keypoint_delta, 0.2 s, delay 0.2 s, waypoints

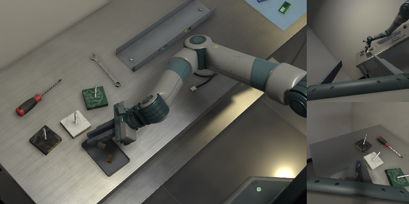R -23 1488 757, -70 71 -6, -9 -1 100, 15. L 430 1255 212, -70 8 71, 68 39 63, 128. Camera 1551, 10 85 52, 99 -12 0

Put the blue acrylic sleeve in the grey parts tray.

R500513499500499512502500482 L500500500501500500501500500
